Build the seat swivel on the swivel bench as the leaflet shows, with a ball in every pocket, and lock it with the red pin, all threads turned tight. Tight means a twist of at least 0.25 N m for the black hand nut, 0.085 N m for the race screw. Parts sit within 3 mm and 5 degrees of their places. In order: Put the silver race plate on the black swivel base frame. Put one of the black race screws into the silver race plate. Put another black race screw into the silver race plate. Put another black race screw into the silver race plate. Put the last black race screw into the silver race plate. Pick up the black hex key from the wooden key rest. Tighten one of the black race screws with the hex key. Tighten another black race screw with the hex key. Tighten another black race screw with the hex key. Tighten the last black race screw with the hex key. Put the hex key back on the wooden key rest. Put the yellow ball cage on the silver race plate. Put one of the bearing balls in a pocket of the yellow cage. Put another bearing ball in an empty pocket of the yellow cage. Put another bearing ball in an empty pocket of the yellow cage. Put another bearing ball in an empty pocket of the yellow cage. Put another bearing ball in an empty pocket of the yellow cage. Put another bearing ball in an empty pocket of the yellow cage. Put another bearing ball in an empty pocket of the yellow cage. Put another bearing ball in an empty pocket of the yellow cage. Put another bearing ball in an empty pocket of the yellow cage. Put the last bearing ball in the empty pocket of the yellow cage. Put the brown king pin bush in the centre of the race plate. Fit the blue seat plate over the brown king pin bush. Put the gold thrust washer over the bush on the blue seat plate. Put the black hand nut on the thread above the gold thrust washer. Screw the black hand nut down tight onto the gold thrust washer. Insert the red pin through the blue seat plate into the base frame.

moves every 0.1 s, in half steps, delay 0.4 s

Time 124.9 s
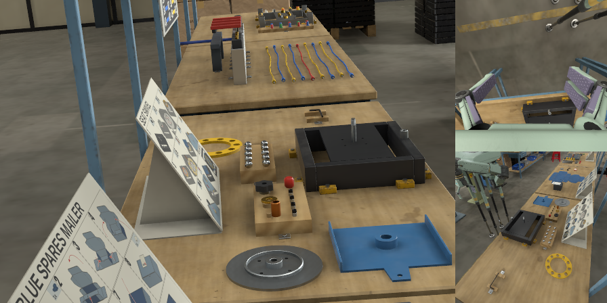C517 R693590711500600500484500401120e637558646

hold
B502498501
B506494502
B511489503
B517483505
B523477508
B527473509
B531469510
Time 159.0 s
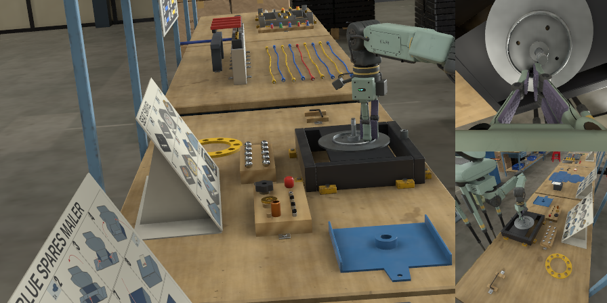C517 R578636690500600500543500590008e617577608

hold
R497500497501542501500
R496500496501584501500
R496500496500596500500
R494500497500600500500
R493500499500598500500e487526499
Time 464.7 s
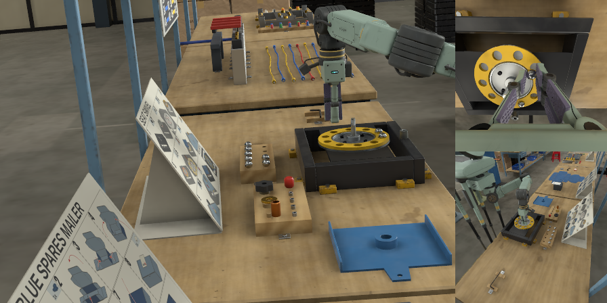C517 R567626710499600500501500600018e595572624

R507536501
R503522500
hold
hold
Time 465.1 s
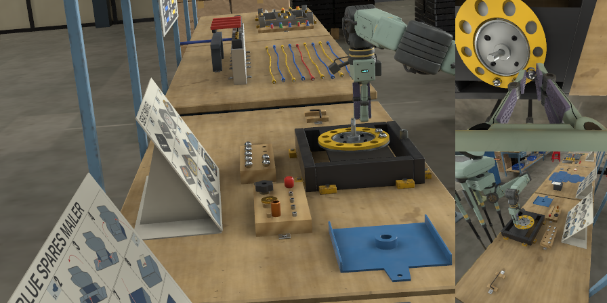C517 R580631712500600500501500600018e596574623

hold
R499500501500500500510
hold
hold
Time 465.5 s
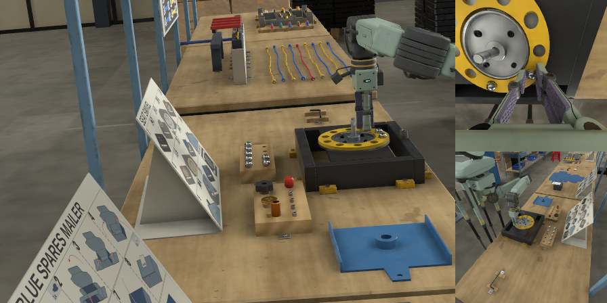C517 R581635712500600500501500600018e595575623

hold
R500490500
R500474500
R483456495
R453442487
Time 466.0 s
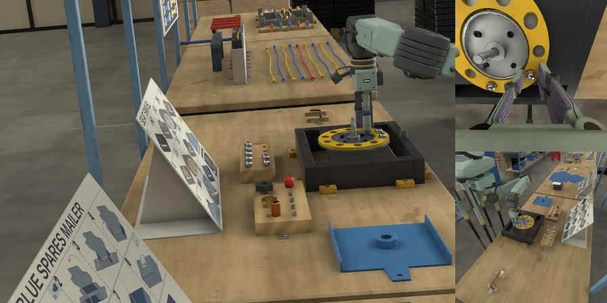C517 R581635712500600500501500600028e595575623

R420456479
R388488472
R375514469
R372522469e474532517
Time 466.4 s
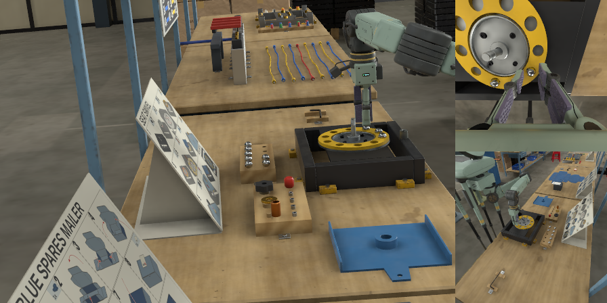C517 R578628711500600500501500600028e596572623

R372520469
R371522468
R371524468
R378526469
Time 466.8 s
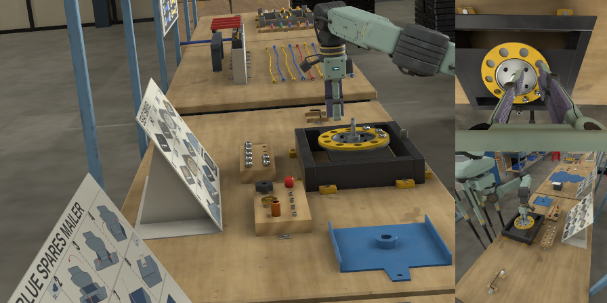C517 R554626705501600500501500600028e593576625

R399538474
R434558484
R463566491
R486554498
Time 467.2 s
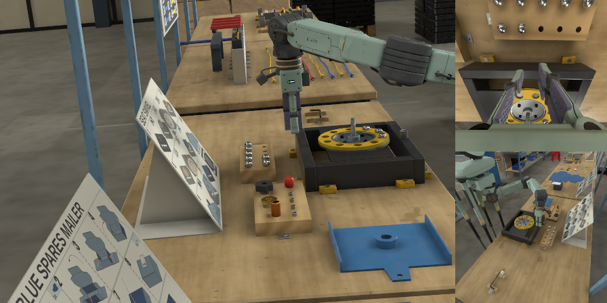C517 R523631697502600500501500600028e586582634

R497536500
R500516503
hold
R500500500
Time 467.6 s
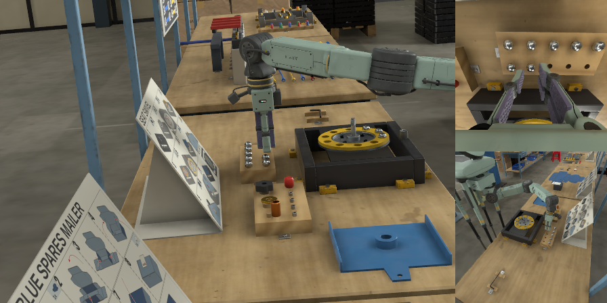C517 R514641695501600500501500600028e582588637

hold
R500500500500500500472
hold
hold
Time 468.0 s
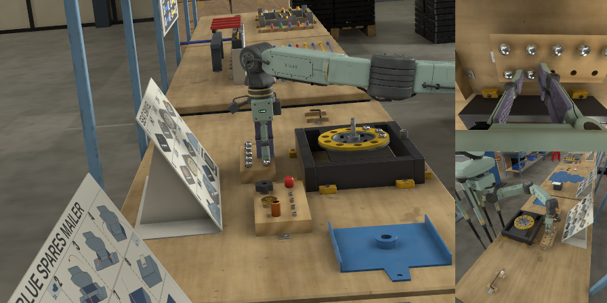C517 R514645695500600500501500600028e582589637

hold
hold
hold
hold
hold
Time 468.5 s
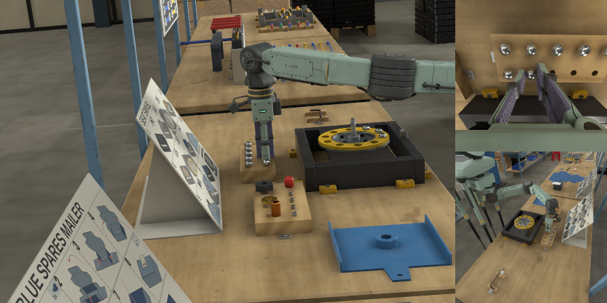C517 R514645695500600500501500600019e582589637

R500490500
R500474500
R515450498
R542426492500502500500
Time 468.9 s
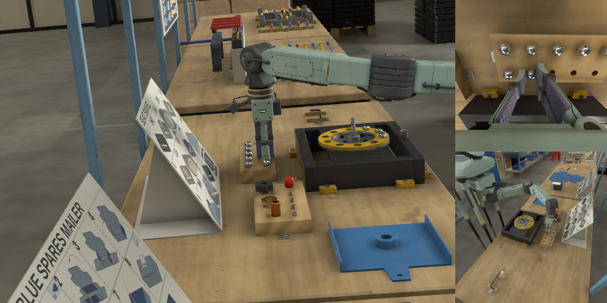C517 R514645695500600500501500600018e582589637

R573428485500506500500
R607456480500508500500
R628482477500510497500e558488417
R633492474500510497500e561496420
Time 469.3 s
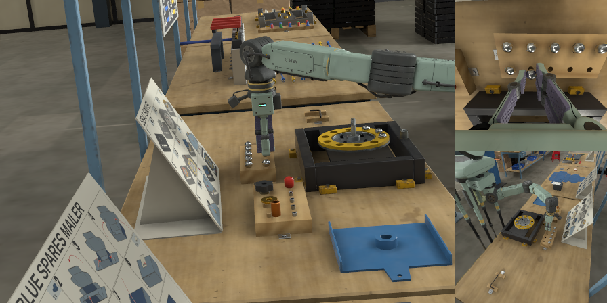C517 R518635695500600500502500600018e585584635

R632494476500510497500
R632494476501510496500
R632496476501510496500
R626496476500510497500
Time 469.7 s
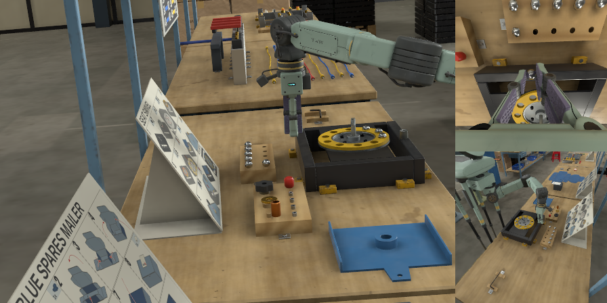C517 R543628690498600500508500600018e597579618

R604506483500508497500
R569522489
R535534494500502494500
R513538498500502497500
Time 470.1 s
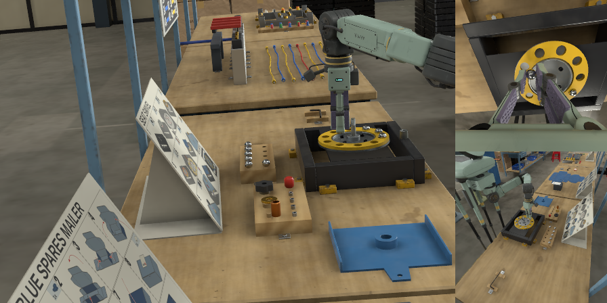C517 R571627684498600500516500599018e612578604

R503528500
R500512500
hold
hold
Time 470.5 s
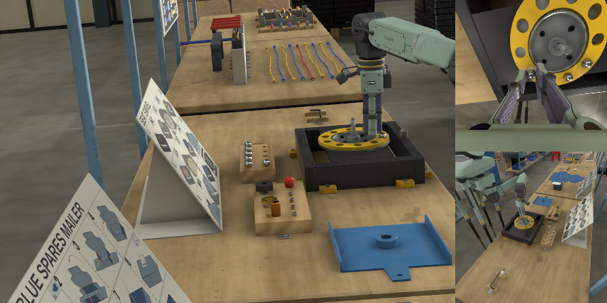C517 R581632683500600500518500598018e616581600

hold
hold
R500500500500500500510
hold
hold
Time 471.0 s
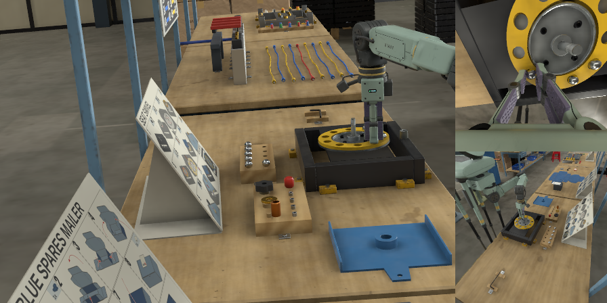C517 R581635683500600500518500598018e616581600

hold
hold
hold
R500492500e497504500
R500476500
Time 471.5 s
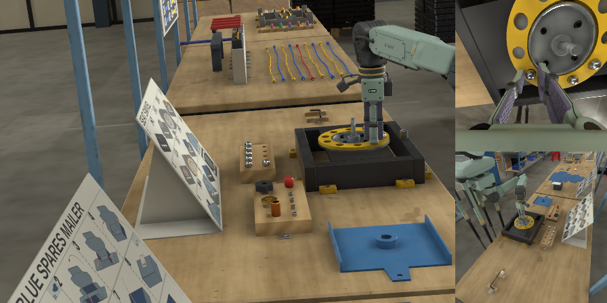C517 R581635683500600500518500598028e616581600

R484460499
R456444501500496500500
R425456503500494500500
R397490504500492500500
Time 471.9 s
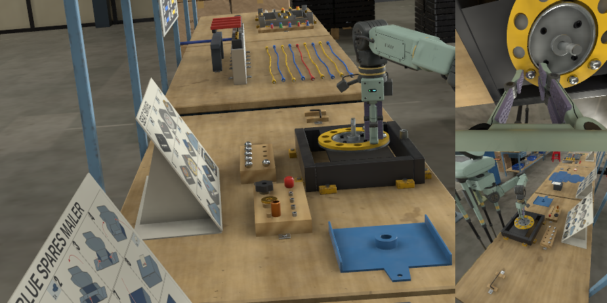C517 R581632683500600500518500598028e616581600

R381518504500490500500
R374526503500490500500
R374528503499492501500
R374528503499492501500
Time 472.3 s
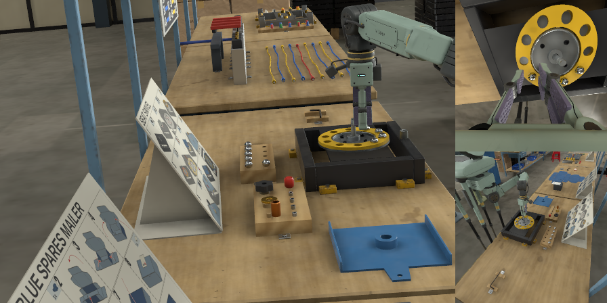C517 R569624683500600500515500599028e610578606

R376526504500490503500
R376526504499490504500
R394536502499492504500
R424550501500494503500
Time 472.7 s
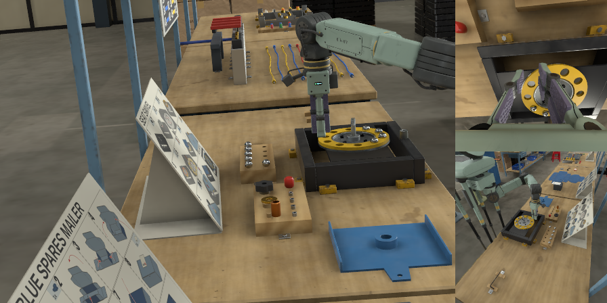C517 R538630684502600500508500600028e597581617

R453554501
R480548501
R496534502
R500516500
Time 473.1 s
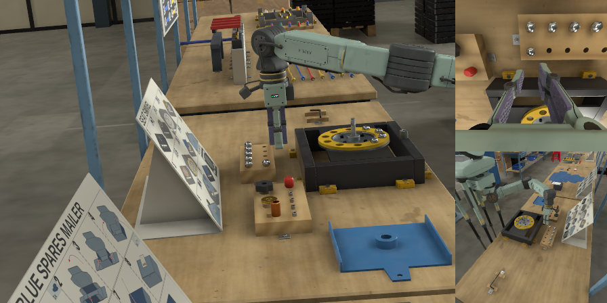C517 R518636684502600500502500600028e587586630

hold
hold
hold
R500500500499500501472
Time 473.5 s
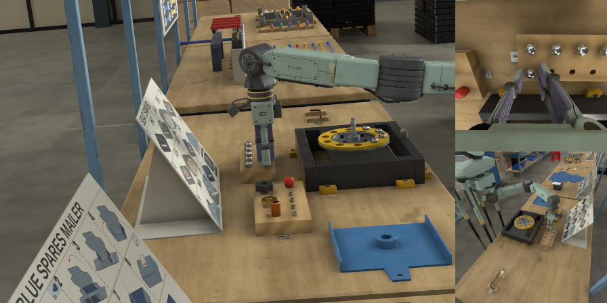C517 R514645685501600500501500600028e586589631

hold
R500500500500500500500
hold
hold
hold
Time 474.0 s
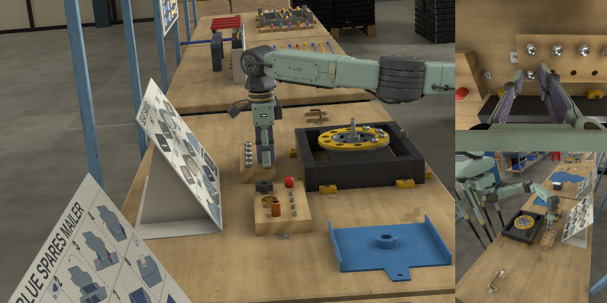C517 R514645685500600500501500600026e586589630

hold
hold
R500492500
R501476501e501494501
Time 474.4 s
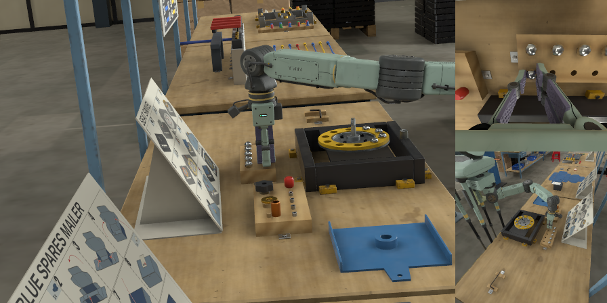C517 R514645685500600500501500600018e586589630

R519458509e505484497
R550446526e513474488
R576450541
R599462554
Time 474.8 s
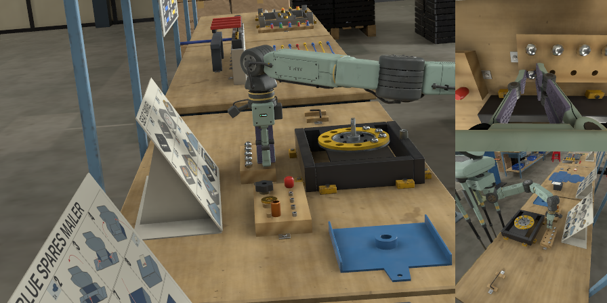C517 R514643685500600500501500600018e586588631

R610474560
R612476560
R615476560
R614476562
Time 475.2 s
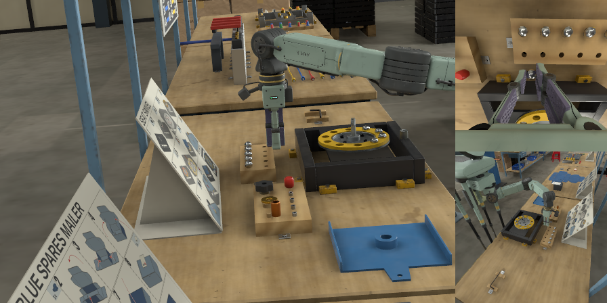C517 R529632693499600500501500600018e590582627

R605482556
R595492553
R576508541
R545528524
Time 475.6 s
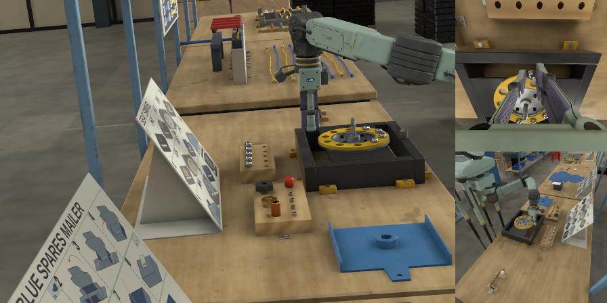C517 R553627706499600500501500600018e593576625

R523540513e489522501
R509540505
R501528501
hold
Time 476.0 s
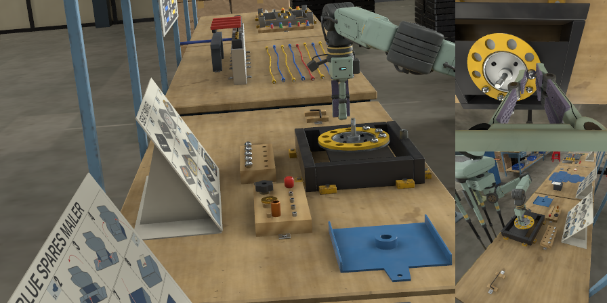C517 R569629715499600499501501600018e592574628

R500502500
hold
hold
R500500500500500500510
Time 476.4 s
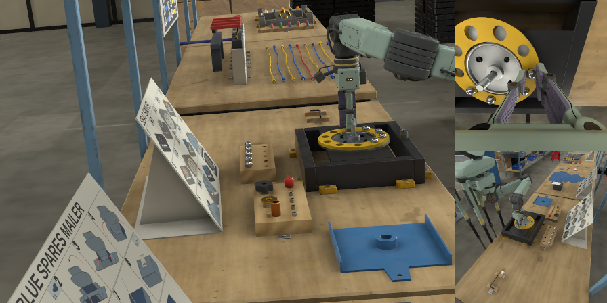C517 R570635715500600500501500600018e591577627

hold
hold
hold
R499490501
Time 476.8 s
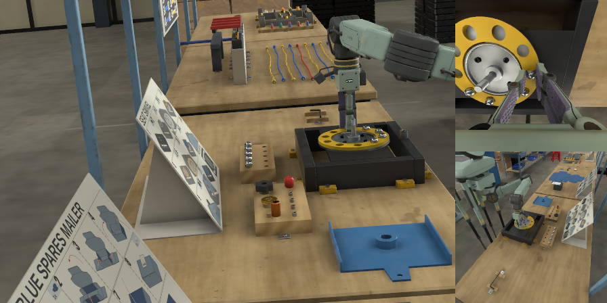C517 R570635715500600500501500600020e591577627

R499474501
R482458502
R454444507
R419456513
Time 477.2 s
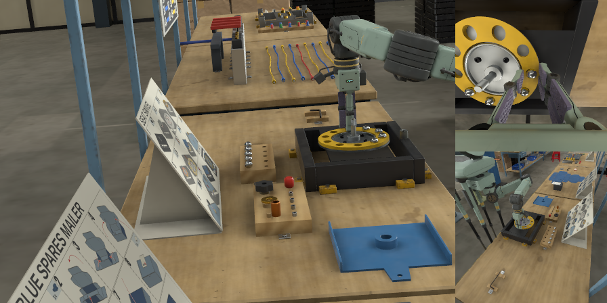C517 R570633715500600500501500600028e591577628

R389486519
R377514521
R371522521
R368522522
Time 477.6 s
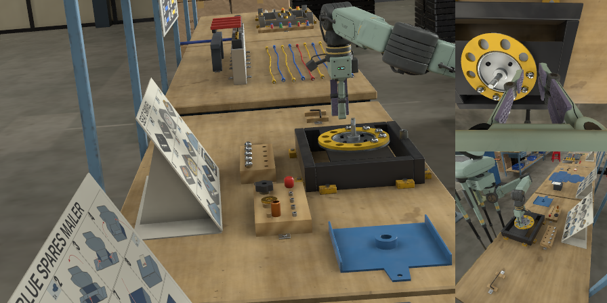C517 R560624717500600500501500600028e590573632

R371522521
R374524521
R379526521
R398538518
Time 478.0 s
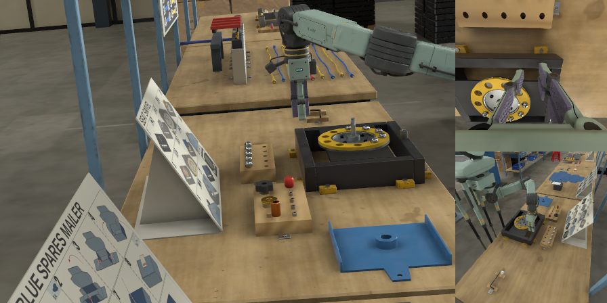C517 R530628722501600500501500600028e582578647

R430556512
R461564505
R483556501
R494538500
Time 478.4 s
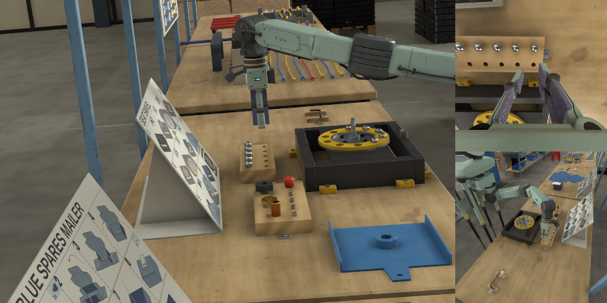C517 R508633726502600500501500600028e576584669

R500518500
hold
hold
R500500500500500500472
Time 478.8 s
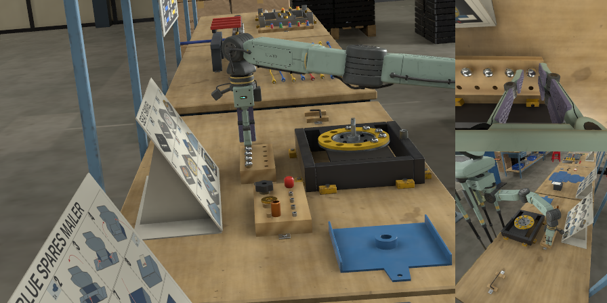C517 R503644727501600500501500600028e574590672

hold
hold
hold
hold
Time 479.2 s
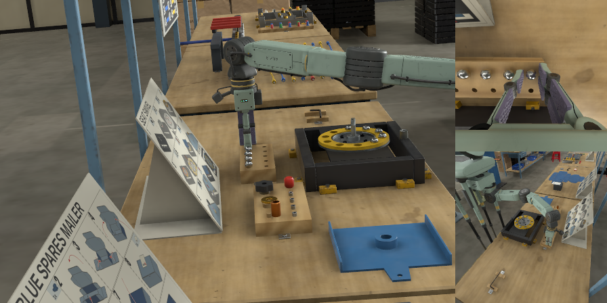C517 R503645727500600500501500600028e574590672

hold
hold
hold
R500498500
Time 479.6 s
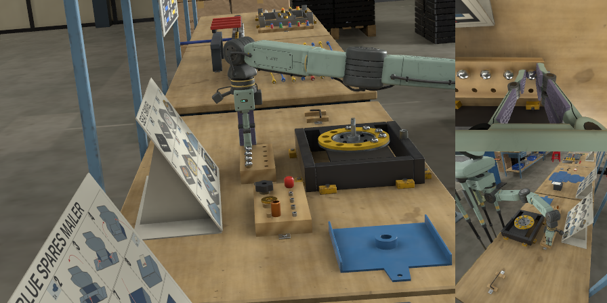C517 R503645727500600500501500600018e574590672

R500486500
R501470499
R515444489
R531426477
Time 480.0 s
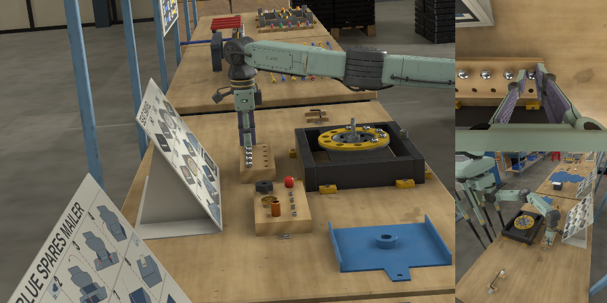C517 R503645727500600500501500600018e574590672

R559434458
R583460440
R595480429e534482375
R602488428
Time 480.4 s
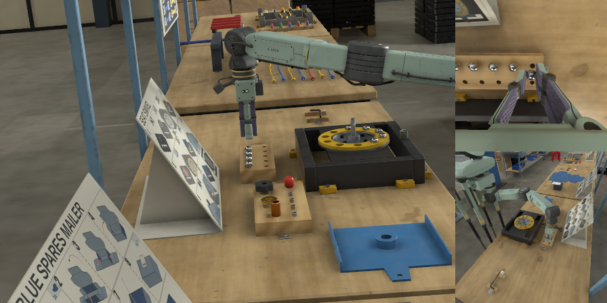C517 R508632723499600500501500600018e576584667

R604492429
R601492429
R602492428
R601490429
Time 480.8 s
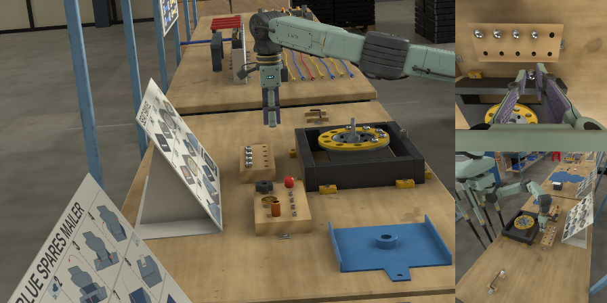C517 R526627710498600500501500600018e583579641

R601492429
R600494431
R586502440e567510434
R571512451e556518446
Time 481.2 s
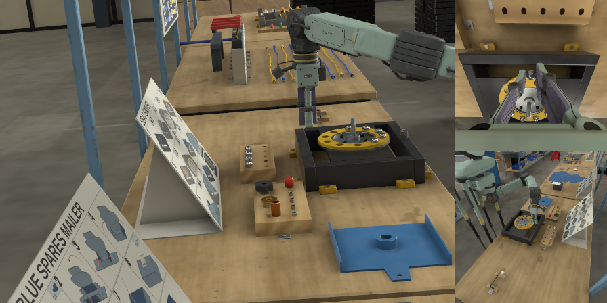C517 R551625693499600500501500600018e597576620

R548528465
R526540480
R511542494
R504534498
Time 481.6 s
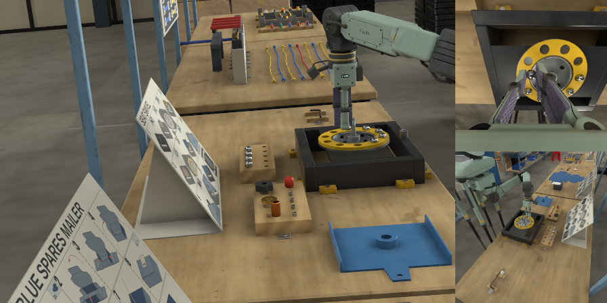C517 R567626682499600500501500600018e612577605

R500520500
hold
hold
hold
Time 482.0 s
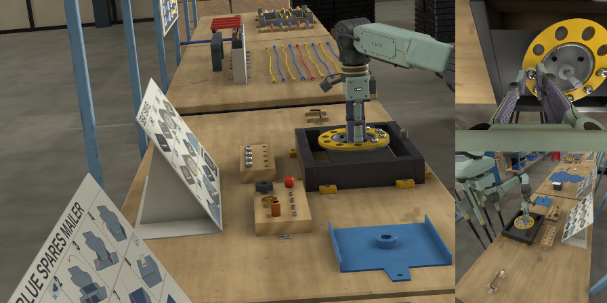C517 R570635679500600500501500600018e615581601

R500500500500500500510
hold
hold
hold
hold
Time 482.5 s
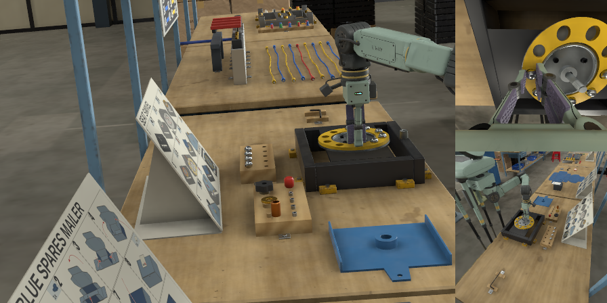C517 R570635679500600500501500600019e615581601

hold
R500492500
R500478500
R489460506
R467442519
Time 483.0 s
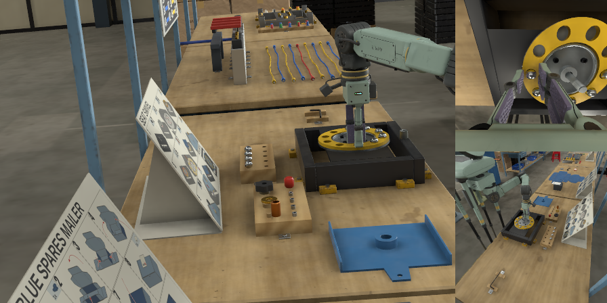C517 R570635679500600500501500600028e615581601

R440448535
R414480549
R396506557
R390518560
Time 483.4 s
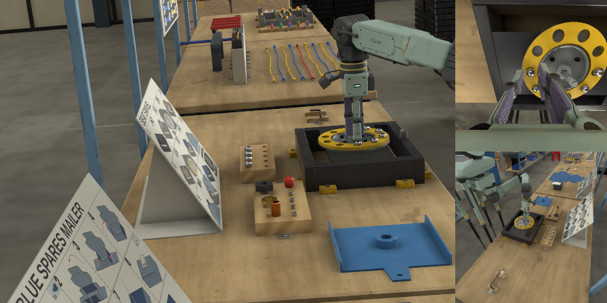C517 R567627681500600500501500600028e613577604

R389518561
R389518561
R391518559
R391520559
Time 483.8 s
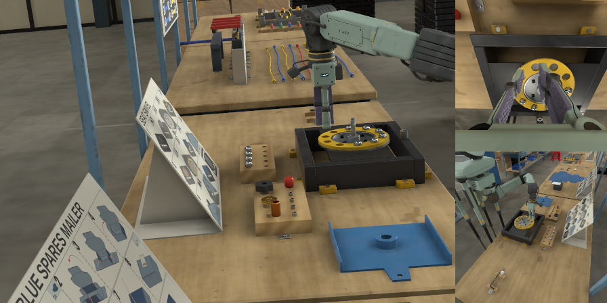C517 R543626694501600500501500600028e597576620

R391522559
R397526555
R415536547
R442556532
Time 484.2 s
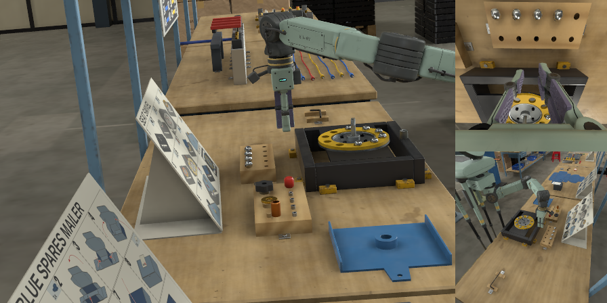C517 R519629707502600500501500600028e583580641

R470564516
R488554505
R496534499
R500516497
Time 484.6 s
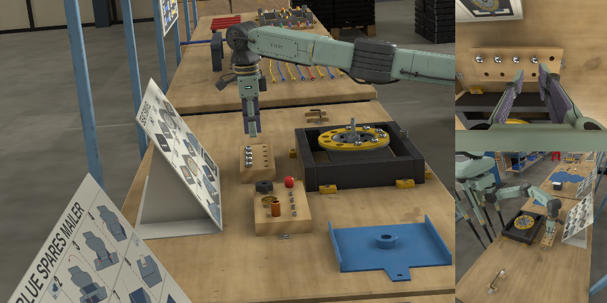C517 R505637716502600500501500600028e576586663

R500504500
hold
hold
hold
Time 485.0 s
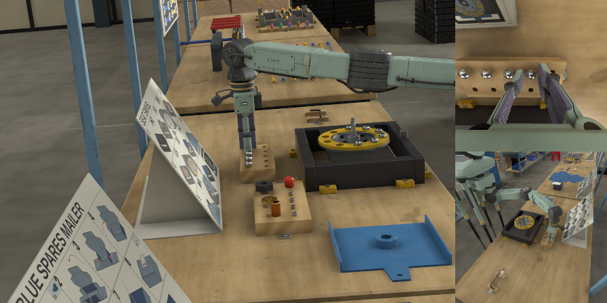C517 R503645716500600500501500600028e575590663

R500500500500500500472
hold
hold
hold
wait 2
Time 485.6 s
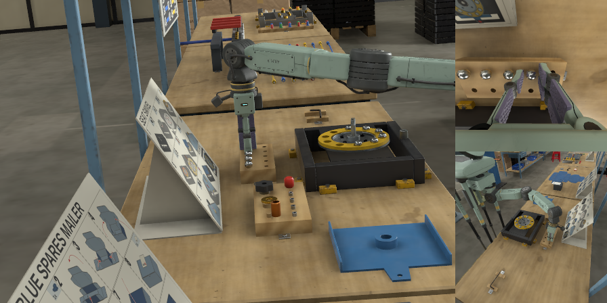C517 R503645716500600500501500600025e575590663

R500498500
R500488500
R503472500
R520450499
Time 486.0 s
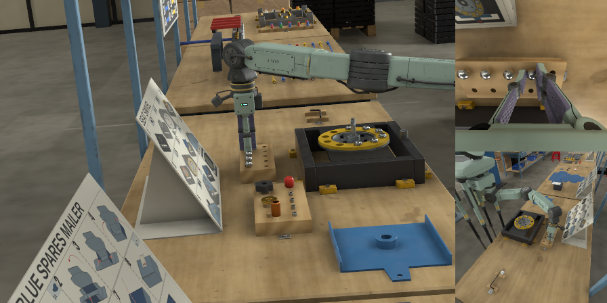C517 R503645716500600500501500600018e575590663

R544436496
R576446493
R603466493e525476418
R616482491
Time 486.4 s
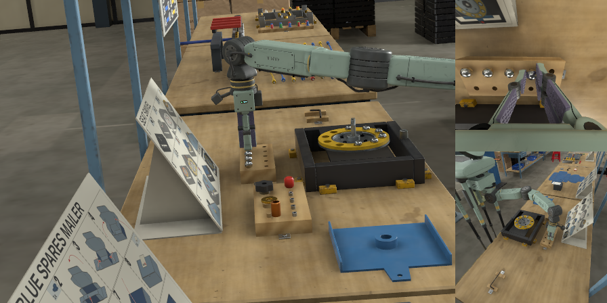C517 R504640716500600500501500600018e576587661

R618488491
R620488489
R620488489
R610488491
